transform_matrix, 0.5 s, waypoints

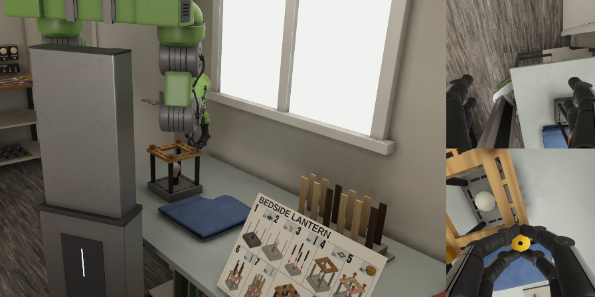R 512 -96 218, 0 0 -100, 68 -73 0, 0, tips 19 -6 146, 18 6 145, -18 6 145, -18 -6 145. L 469 422 341, 0 -1 -100, 75 -66 0, 126, tips 18 74 147, 18 -74 147, -18 -74 147, -18 74 147. Base. Camera -1096 -680 826, 90 27 -34, 29 -95 4
right matrix: 0.729 0.685 -0.002 0.512 0.685 -0.729 0.003 -0.096 0.000 -0.003 -1.000 0.218; gripper: 0.000; thumb: 0.019 -0.006 0.146; index: 0.018 0.006 0.145; middle: -0.018 0.006 0.145; ring: -0.018 -0.006 0.145
left matrix: 0.659 0.752 -0.002 0.469 0.752 -0.659 -0.007 0.422 -0.006 0.003 -1.000 0.341; gripper: 0.126; thumb: 0.018 0.074 0.147; index: 0.018 -0.074 0.147; middle: -0.018 -0.074 0.147; ring: -0.018 0.074 0.147
base: 0.000 0.000 0.000

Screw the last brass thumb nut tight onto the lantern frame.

right matrix: 0.737 0.676 0.000 0.514 0.676 -0.737 -0.003 -0.097 -0.002 0.002 -1.000 0.214; thumb: 0.019 0.001 0.142; index: 0.018 -0.006 0.140; middle: -0.018 -0.004 0.140; ring: -0.018 0.005 0.140
left matrix: 0.659 0.752 -0.002 0.470 0.752 -0.659 -0.007 0.422 -0.006 0.003 -1.000 0.340
base: 0.000 0.001 0.000
